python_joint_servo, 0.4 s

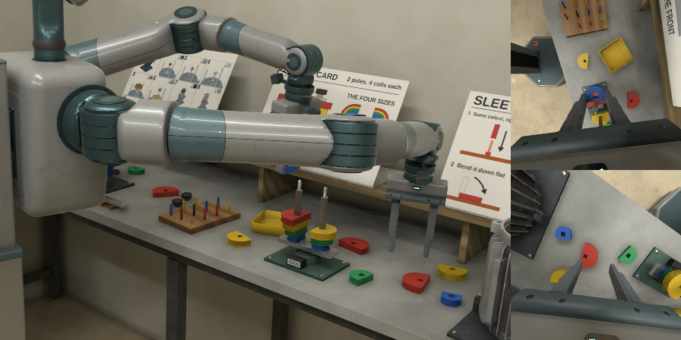R joints 93 48 -103 70 -84 81 -15, 708 -441 87, 0 1 -100, -60 80 1, 65. L joints 109 -9 -103 71 113 -87 -5, 577 -156 225, -2 9 -100, 99 15 0, 43. Torso joints 674. Base. Camera -483 -1404 707, 58 76 -29, 80 -60 5
right.servo_j([1.628, 0.830, -1.794, 1.225, -1.467, 1.411, -0.268])
right.gripper.move(0.065)
left.servo_j([1.909, -0.157, -1.799, 1.241, 1.974, -1.520, -0.086])
left.gripper.move(0.043)
torso.move(0.674)
base.move(0.000, 0.000, 0.000)

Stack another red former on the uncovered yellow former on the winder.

right.servo_j([1.575, 0.808, -1.798, 1.127, -1.469, 1.368, -0.136])
left.servo_j([1.890, -0.289, -1.784, 1.050, 1.983, -1.551, -0.029])
left.gripper.move(0.033)
